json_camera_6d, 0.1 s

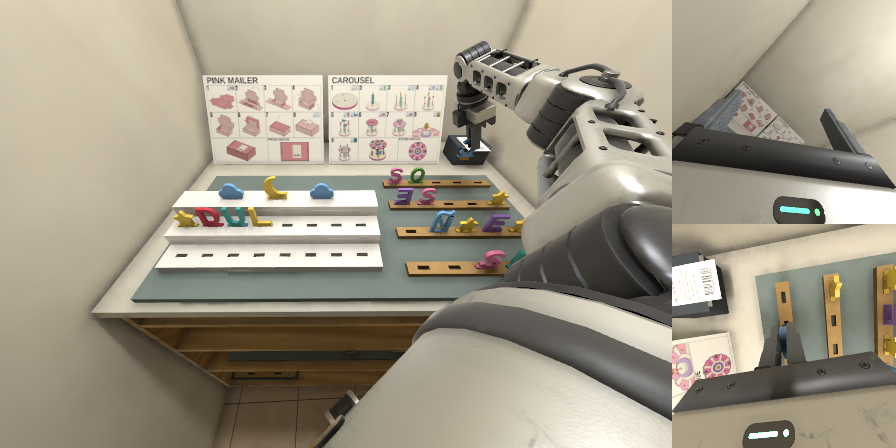R 389 -226 632, 42 62 66, 9 69 -72, 9. L -323 -372 -87, -9 -58 81, 81 -51 -28, 110. Base. Head -38 44. Camera 435, 0 -72 -69
{"right": {"position": [0.389, -0.226, 0.632], "rotation": [0.903, -0.362, -0.231, 0.094, 0.692, -0.716], "gripper": 0.009}, "left": {"position": [-0.323, -0.372, -0.087], "rotation": [-0.576, -0.631, -0.520, 0.812, -0.513, -0.278], "gripper": 0.110}, "base": [0.000, 0.000, 0.000], "head": [-0.664, 0.767]}

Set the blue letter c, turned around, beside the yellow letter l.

{"right": {"position": [0.357, -0.234, 0.606], "rotation": [0.870, -0.480, -0.108, 0.283, 0.667, -0.690], "gripper": 0.000}, "left": {"position": [-0.323, -0.372, -0.087], "rotation": [-0.576, -0.631, -0.519, 0.812, -0.513, -0.278], "gripper": 0.110}, "base": [0.000, 0.000, 0.000], "head": [-0.663, 0.767]}
